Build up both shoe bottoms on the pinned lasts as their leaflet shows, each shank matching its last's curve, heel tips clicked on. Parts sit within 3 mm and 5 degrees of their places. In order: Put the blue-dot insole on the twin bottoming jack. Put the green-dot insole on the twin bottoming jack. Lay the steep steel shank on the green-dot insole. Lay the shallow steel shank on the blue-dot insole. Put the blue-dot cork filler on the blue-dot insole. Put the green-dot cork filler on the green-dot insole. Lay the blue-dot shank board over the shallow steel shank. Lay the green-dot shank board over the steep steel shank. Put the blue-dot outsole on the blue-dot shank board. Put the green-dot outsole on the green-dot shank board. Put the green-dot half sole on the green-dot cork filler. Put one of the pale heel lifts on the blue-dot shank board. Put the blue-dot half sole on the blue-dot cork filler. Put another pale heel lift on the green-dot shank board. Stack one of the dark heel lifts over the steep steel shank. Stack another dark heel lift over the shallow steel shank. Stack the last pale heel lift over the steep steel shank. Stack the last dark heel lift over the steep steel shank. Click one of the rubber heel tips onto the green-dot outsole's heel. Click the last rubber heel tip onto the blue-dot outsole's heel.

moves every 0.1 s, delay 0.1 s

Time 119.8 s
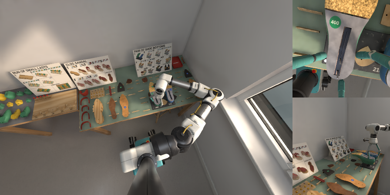C566 R525740345501600502600499494074t500457699i538521700m463522699e610665321

hold
hold
hold
R499490499
R499475499
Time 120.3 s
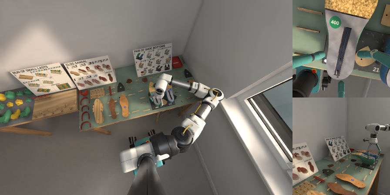C566 R525740345501600502600499494080t500454699i540523700m460523699e610665321

R498462499t500494500i504503500m495503500
R498459499t500489500i509506500m490506500e502484501
R490468499500502500500t500485500i513508500m487508500
R477484502500505500500m490506500
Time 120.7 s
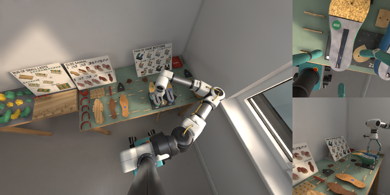C566 R524727346500600503600500493103t500442700i550529700m450529700e609661322

R461499504500510500500
R446507507500515500500
R437511508500519501500t500499500
R434512508500523501500
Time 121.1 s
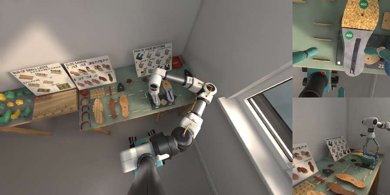C566 R508728348501600502597500477113t500437700i554531700m445532700e594664333

R434513508500525501500
R434512508501527502500
R434512508501528502500
R434512508501528502500
